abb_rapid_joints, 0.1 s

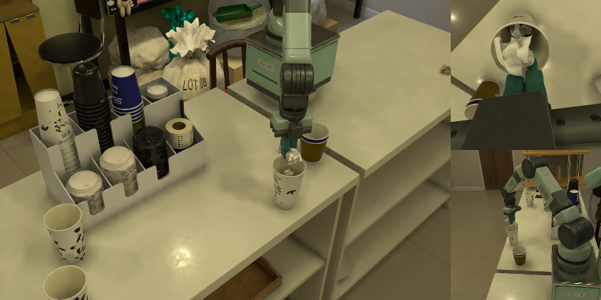R joints 50 46 5 88 -6 47 -14, 371 -429 189, -2 0 -100, -49 -87 1, 6. Camera 1023 -1234 1032, -58 52 -63, 67 74 0
MoveAbsJ [50.0,45.8,4.8,87.9,-5.6,47.4,-13.6], vmax, fine, tool0;
g_MoveTo 6.1;

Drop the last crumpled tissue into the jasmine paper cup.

MoveAbsJ [49.6,45.5,5.1,88.5,-5.2,46.6,-13.2], vmax, fine, tool0;
g_MoveTo 5.3;
